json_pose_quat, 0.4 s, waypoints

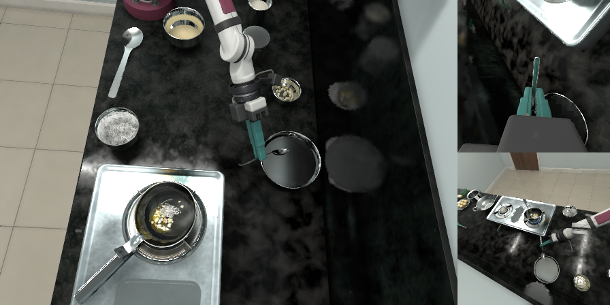R 595 347 158, 65 32 -69, -56 -42 -71, 6. Camera 889 220 862, -38 7 -92, -3 100 9
{"arm": {"position": [0.595, 0.347, 0.158], "rotation": [0.318, -0.812, 0.433, -0.228], "gripper": 0.006}}

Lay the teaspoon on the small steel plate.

{"arm": {"position": [0.535, 0.436, 0.077], "rotation": [0.243, -0.811, 0.523, -0.101], "gripper": 0.000}}
